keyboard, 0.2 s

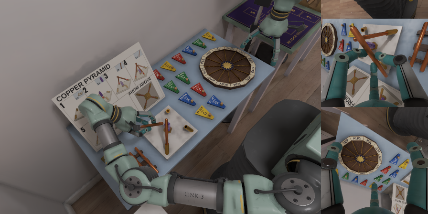R 381 631 664, 0 100 0, -74 0 -67, 142, tips 0 -82 147, 71 41 147, -71 41 147. L -97 737 381, 66 75 10, -10 21 -97, 23, tips 0 9 145, 21 -13 146, -21 -14 146. Base. Camera 876, -6 84 53, 100 7 0

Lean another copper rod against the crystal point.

L> d13 f2 w16 k1 q5 l6 x15
